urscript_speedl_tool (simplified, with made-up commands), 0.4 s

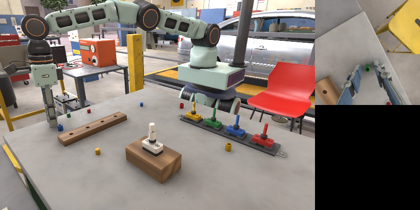R -351 295 580, -4 100 -3, -56 0 83, 34. Base. Camera 1201, 0 39 92, 100 1 0

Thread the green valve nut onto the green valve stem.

speedl(in_tool([0.000, 0.000, 0.003, 0.00, 0.00, 0.02]), a=5)
rq_move(255)
set_base([0.000, 0.000, 0.000])
